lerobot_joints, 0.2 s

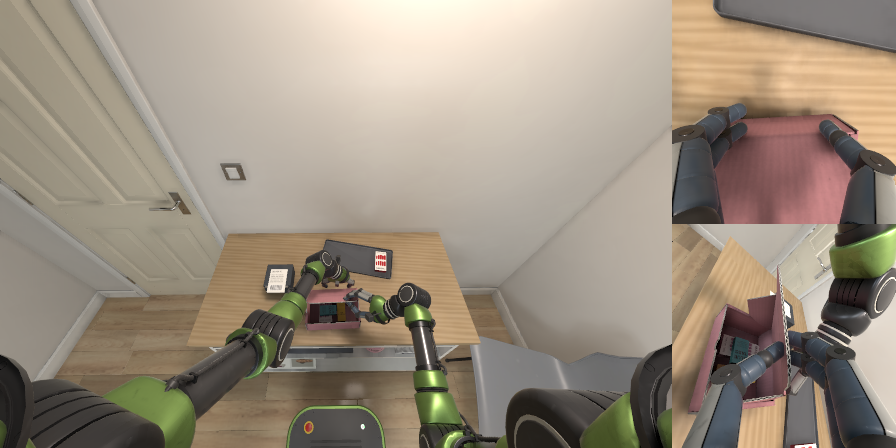R joints 3 -6 96 40 -96 -42, 474 -51 221, 44 83 -35, 63 0 78, 0, tips 0 -6 144, 12 8 147, -12 7 145. L joints -19 28 42 42 -60 80, 607 -13 86, 17 1 -98, -12 -99 -3, 80, tips 0 49 146, 12 -49 147, -12 -49 147. Torso joints 808. Base. Camera 112 -1 1032, 67 -1 -75, -1 -100 0
{"right_j1.pos": 2.6, "right_j2.pos": -6.2, "right_j3.pos": 96.1, "right_j4.pos": 39.6, "right_j5.pos": -95.5, "right_j6.pos": -42.4, "right_grip.pos": 0, "right_thumb_x.pos": 0.0, "right_thumb_y.pos": -6.1, "right_thumb_z.pos": 143.5, "right_index_x.pos": 11.5, "right_index_y.pos": 8.5, "right_index_z.pos": 146.7, "right_middle_x.pos": -11.5, "right_middle_y.pos": 6.6, "right_middle_z.pos": 144.5, "left_j1.pos": -18.5, "left_j2.pos": 28.4, "left_j3.pos": 42.2, "left_j4.pos": 41.7, "left_j5.pos": -60.3, "left_j6.pos": 79.6, "left_grip.pos": 63, "left_thumb_x.pos": 0.0, "left_thumb_y.pos": 48.5, "left_thumb_z.pos": 145.8, "left_index_x.pos": 11.5, "left_index_y.pos": -48.5, "left_index_z.pos": 146.8, "left_middle_x.pos": -11.5, "left_middle_y.pos": -48.6, "left_middle_z.pos": 146.6, "t1.pos": 807.7, "forward.pos": 0.0, "left.pos": 0.0, "turn_left.pos": 0.0}

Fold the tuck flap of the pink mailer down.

{"right_j1.pos": 2.9, "right_j2.pos": -7.1, "right_j3.pos": 95.0, "right_j4.pos": 37.2, "right_j5.pos": -90.2, "right_j6.pos": -55.0, "right_grip.pos": 0, "right_thumb_x.pos": 0.0, "right_thumb_y.pos": 18.8, "right_thumb_z.pos": 127.6, "right_index_x.pos": 11.5, "right_index_y.pos": -18.6, "right_index_z.pos": 131.7, "right_middle_x.pos": -11.5, "right_middle_y.pos": -11.4, "right_middle_z.pos": 135.6, "left_j1.pos": -18.5, "left_j2.pos": 28.5, "left_j3.pos": 42.1, "left_j4.pos": 41.7, "left_j5.pos": -60.3, "left_j6.pos": 79.6, "left_grip.pos": 64, "left_thumb_x.pos": 0.0, "left_thumb_y.pos": 48.2, "left_thumb_z.pos": 146.0, "left_index_x.pos": 11.5, "left_index_y.pos": -48.2, "left_index_z.pos": 146.9, "left_middle_x.pos": -11.5, "left_middle_y.pos": -49.0, "left_middle_z.pos": 147.3, "t1.pos": 807.7, "forward.pos": 0.0, "left.pos": -0.1, "turn_left.pos": 0.0}
